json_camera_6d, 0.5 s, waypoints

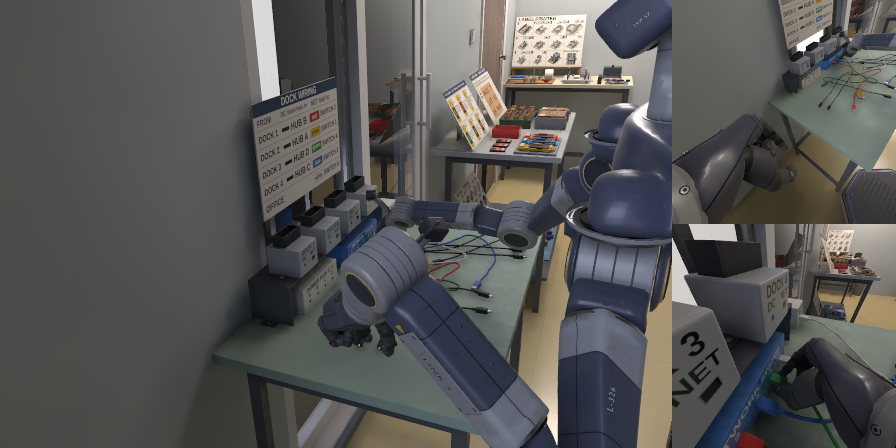R 117 48 1660, -47 66 58, 39 -44 81, 0, tips 16 37 123, 15 60 125, 7 45 63, -10 43 56, -22 41 51. L 55 162 756, 34 75 57, 64 26 -72, 14, tips 15 -26 124, 16 -68 126, 6 -43 74, -10 -41 66, -21 -39 59. Base. Camera 714, -6 -92 -38
{"right": {"position": [0.117, 0.048, 1.660], "rotation": [-0.792, -0.608, 0.057, 0.394, -0.436, 0.809], "gripper": 0.000, "thumb": [0.016, 0.037, 0.123], "index": [0.015, 0.060, 0.125], "middle": [0.007, 0.045, 0.063], "ring": [-0.010, 0.043, 0.056], "little": [-0.022, 0.041, 0.051]}, "left": {"position": [0.055, 0.162, 0.756], "rotation": [0.690, -0.608, 0.392, 0.641, 0.263, -0.721], "gripper": 0.014, "thumb": [0.015, -0.026, 0.124], "index": [0.016, -0.068, 0.126], "middle": [0.006, -0.043, 0.074], "ring": [-0.010, -0.041, 0.066], "little": [-0.021, -0.039, 0.059]}, "base": [0.000, 0.000, 0.000]}

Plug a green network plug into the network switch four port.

{"right": {"position": [0.109, 0.049, 1.660], "rotation": [-0.790, -0.611, 0.050, 0.389, -0.436, 0.811], "gripper": 0.000, "thumb": [0.020, 0.072, 0.105], "index": [0.023, 0.023, 0.104], "middle": [0.007, 0.045, 0.063], "ring": [-0.010, 0.043, 0.055], "little": [-0.021, 0.041, 0.051]}, "left": {"position": [0.054, 0.162, 0.757], "rotation": [0.690, -0.609, 0.392, 0.641, 0.262, -0.722], "gripper": 0.014, "thumb": [0.015, -0.027, 0.124], "index": [0.015, -0.068, 0.126], "middle": [0.006, -0.043, 0.074], "ring": [-0.010, -0.041, 0.065], "little": [-0.021, -0.039, 0.059]}, "base": [0.000, 0.000, 0.000]}
